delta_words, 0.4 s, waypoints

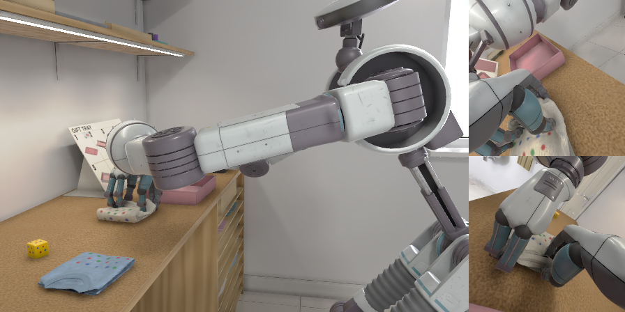R -380 405 1358, -4 99 -14, -32 -15 -94, 23, tips 22 39 151, 30 80 153, 6 85 153. L -286 404 1323, -3 99 -10, -28 -10 -96, 47, tips 21 -24 153, 30 -91 154, 6 -91 155. Base. Camera 428, 0 17 98, 100 0 0

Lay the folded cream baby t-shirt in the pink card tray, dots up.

R left 2 down 1 near 5 tipnear 2 tipleft 1 open 5t500499500i500502501m500500500 L left 2 down 1 near 5 tipnear 1 close 11t500496500i500506500m500508500 B500500500
